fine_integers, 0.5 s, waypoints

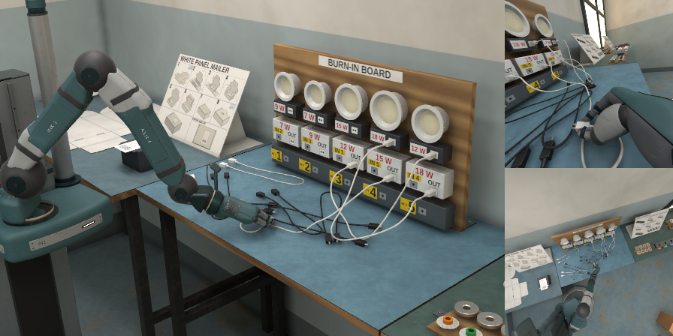R 479 435 16, 5 79 -61, 100 -6 1, 2, tips 14 35 125, 17 59 127, 7 45 63. Base. Camera 1588 -671 802, -67 64 -38, 71 71 -5
47883,43547,1599,-17358,-16307,-8591,229,1443,3482,12474,1721,5947,12697,653,4475,6322,0,0,0

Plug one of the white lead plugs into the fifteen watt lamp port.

48780,43355,1023,-16143,-13816,-11050,0,1598,4716,12104,1810,4433,12168,647,4478,6356,6,0,1
